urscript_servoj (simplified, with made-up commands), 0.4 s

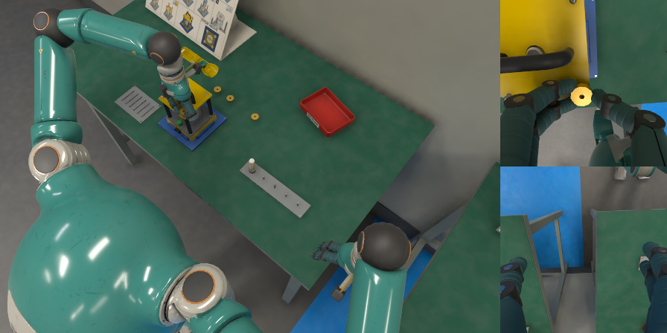R joints 115 127 -55 119 122 -108 -62, 322 -427 203, 1 1 -100, 0 100 1, 126, tips 0 -75 146, 12 74 147, -12 74 147. L joints 141 77 -82 120 -63 93 -25, 418 163 152, 0 0 -100, -15 -99 0, 14, tips 0 16 144, 12 -15 146, -12 -14 145. Torso joints 323. Base. Camera 98 -376 968, 33 31 -89, 65 -76 -2
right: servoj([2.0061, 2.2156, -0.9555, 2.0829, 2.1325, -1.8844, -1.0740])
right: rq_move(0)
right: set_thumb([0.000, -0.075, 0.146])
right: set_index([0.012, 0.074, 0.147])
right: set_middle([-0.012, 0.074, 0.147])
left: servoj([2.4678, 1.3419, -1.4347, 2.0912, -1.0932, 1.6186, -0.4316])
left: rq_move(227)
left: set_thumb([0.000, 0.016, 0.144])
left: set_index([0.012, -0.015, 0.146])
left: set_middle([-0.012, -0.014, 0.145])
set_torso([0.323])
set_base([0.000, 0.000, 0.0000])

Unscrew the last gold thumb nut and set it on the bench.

right: servoj([2.0072, 2.2159, -0.9535, 2.0823, 2.1336, -1.8865, -1.0734])
left: servoj([2.5622, 1.3481, -1.5519, 2.0836, -1.0674, 1.5719, 0.2995])
left: rq_move(255)
left: set_thumb([0.000, 0.000, 0.137])
left: set_index([0.012, -0.002, 0.141])
left: set_middle([-0.012, -0.002, 0.140])
set_base([0.000, 0.000, -0.0001])
